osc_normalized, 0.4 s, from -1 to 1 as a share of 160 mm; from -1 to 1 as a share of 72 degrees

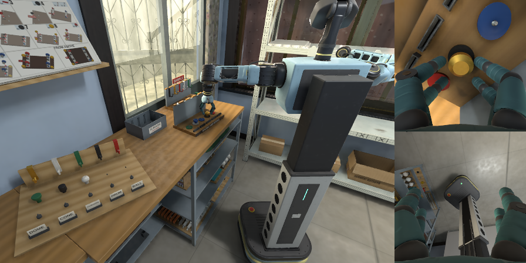R 347 -300 271, 0 0 -100, -68 -73 0, 112, tips 19 -66 131, 19 66 131, -19 66 131, -19 -66 131. L 470 470 57, 0 0 -100, -3 100 0, 40, tips 18 28 131, 19 -28 131, -19 -28 131, -19 28 131. Base. Camera -832 570 676, 85 -2 -52, -2 -100 0

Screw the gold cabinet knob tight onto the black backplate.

[0.000, 0.000, 0.000, 0.000, 0.000, 0.000, -1.00, 0.000, 0.000, 0.000, 0.000, 0.000, 0.000, 0.000, 0.000, 0.000, 0.000, 0.000, 0.000, -0.034, 0.081, -0.001, 0.004, 0.004, 0.679, 0.29, 0.000, 0.000, 0.000, 0.000, 0.000, 0.000, 0.000, 0.000, 0.000, 0.000, 0.000, 0.000, 0.000, 0.000, 0.000]
